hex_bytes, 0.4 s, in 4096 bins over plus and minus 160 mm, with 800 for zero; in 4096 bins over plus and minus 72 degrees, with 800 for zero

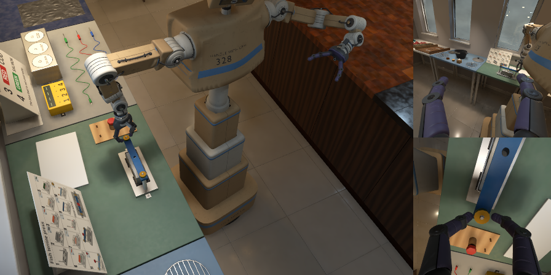R -338 1384 1101, 0 100 0, -73 0 -68, 34, tips 0 -25 145, 0 25 146. L 545 1079 1263, -69 14 -71, -72 -19 66, 126, tips 0 75 146, 0 -74 147. Base. Camera 1528, 2 78 62, 100 -3 0

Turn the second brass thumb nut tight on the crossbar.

8057FB7FE7FE805496B9380080280D800800800800800800800800800000800800800800800800800800800
